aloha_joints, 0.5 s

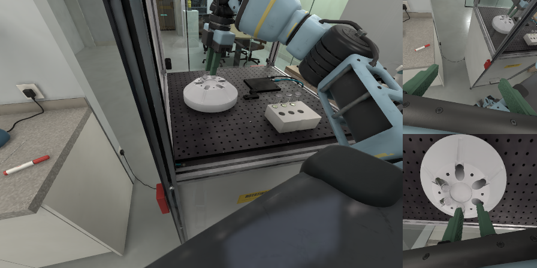R joints 119 40 -85 61 -81 102 118, 579 -331 1229, 10 14 -99, -99 7 -9, 25. L joints 59 111 24 117 -35 86 10, 196 310 1458, 61 -47 -63, -61 -79 -1, 110. Torso joints 499. Base. Head -29 42. Camera 111 -40 1430, 65 -35 -67, -48 -88 0
[1.031, 1.944, 0.427, 2.047, -0.611, 1.500, 0.177, 1.00, 2.076, 0.697, -1.476, 1.070, -1.415, 1.781, 2.051, 0.23, 0.499, 0.000, 0.000, 0.000, -0.498, 0.740]

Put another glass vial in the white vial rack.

[1.031, 1.944, 0.428, 2.047, -0.610, 1.500, 0.178, 1.00, 2.040, 0.623, -1.461, 0.980, -1.409, 1.702, 2.153, 0.22, 0.499, 0.000, 0.000, 0.000, -0.498, 0.740]
